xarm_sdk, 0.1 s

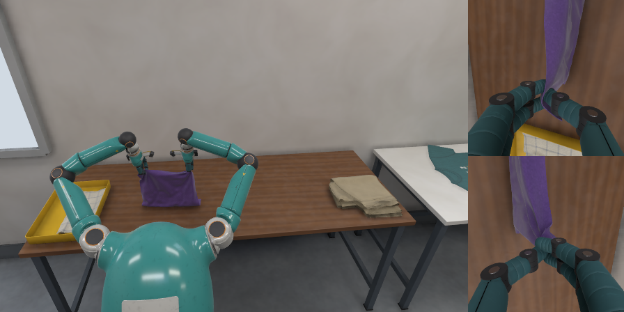R 528 -105 1034, 33 1 -94, 94 1 33, 0, tips 0 -6 144, 12 -5 143, -12 4 148. L 522 118 1035, 34 -10 -94, -94 -1 -34, 0, tips 0 4 146, 12 -4 148, -12 -4 146. Base. Camera -756 -212 1877, 85 -8 -52, -9 -100 0
right.set_servo_cartesian([528.1, -105.4, 1034.5, 160.7, -0.5, 90.6])
right.set_gripper_position(0)
right.move_thumb(0.0, -6.4, 144.2)
right.move_index(11.5, -4.5, 142.7)
right.move_middle(-11.5, 3.6, 147.6)
left.set_servo_cartesian([522.5, 117.8, 1034.5, -160.3, -5.9, -91.3])
left.set_gripper_position(0)
left.move_thumb(0.0, 3.7, 145.6)
left.move_index(11.5, -3.6, 147.6)
left.move_middle(-11.5, -3.9, 145.9)
base.move(0.0, 0.0, 0.0)

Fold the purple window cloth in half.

right.set_servo_cartesian([519.2, -105.7, 1025.4, 162.5, -0.4, 90.6])
right.move_thumb(0.0, 16.4, 130.3)
right.move_index(11.5, -14.9, 136.2)
right.move_middle(-11.5, -19.3, 134.7)
left.set_servo_cartesian([513.6, 117.5, 1025.4, -162.1, -6.1, -91.1])
left.move_thumb(0.0, -22.9, 128.6)
left.move_index(11.5, 19.5, 134.3)
left.move_middle(-11.5, 15.4, 135.5)
base.move(0.0, -0.1, 0.0)
